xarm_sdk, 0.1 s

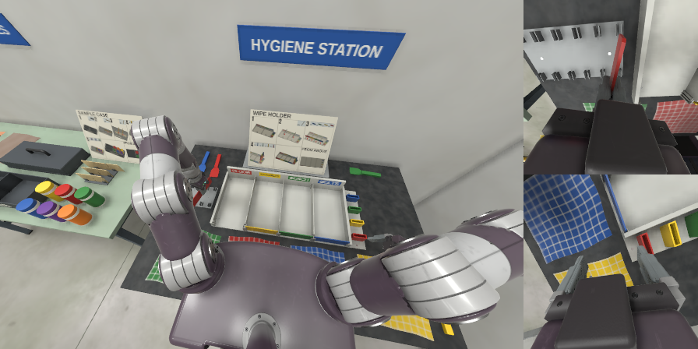R 229 -396 134, 9 42 -90, 98 -21 0, 92. L 401 376 110, 0 0 -100, -25 -97 0, 7. Base. Camera 14 11 873, 57 9 -82, 16 -99 0
right.set_servo_cartesian([229.2, -395.9, 134.2, -179.8, -25.3, 78.0])
right.set_gripper_position(828)
left.set_servo_cartesian([401.2, 376.1, 109.7, -179.8, 0.2, -14.4])
left.set_gripper_position(67)
base.move(0.0, 0.0, 0.0)

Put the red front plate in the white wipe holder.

right.set_servo_cartesian([228.9, -395.9, 134.3, -179.9, -25.3, 78.0])
left.set_servo_cartesian([389.5, 364.9, 108.7, -180.1, 0.1, -22.3])
left.set_gripper_position(0)
base.move(0.0, 0.1, 0.0)
